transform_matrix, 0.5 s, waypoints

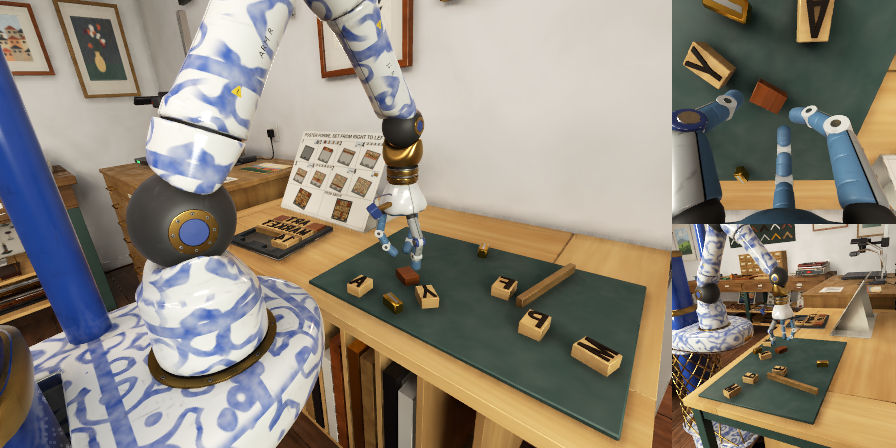R 458 -9 67, 1 1 -100, 46 89 1, 44, tips 0 -58 147, 14 8 146, -13 8 146. Base. Camera -40 -371 372, 62 70 -36, 73 -68 -7
matrix: -0.888 0.461 0.009 0.458 0.461 0.887 0.008 -0.009 -0.004 0.011 -1.000 0.067; gripper: 0.044; thumb: 0.000 -0.058 0.147; index: 0.014 0.008 0.146; middle: -0.013 0.008 0.146
base: 0.000 0.000 0.000

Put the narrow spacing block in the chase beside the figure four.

matrix: -0.891 0.454 0.011 0.457 0.454 0.891 0.005 -0.009 -0.008 0.009 -1.000 0.056; thumb: 0.000 -0.059 0.147; middle: -0.014 0.008 0.147
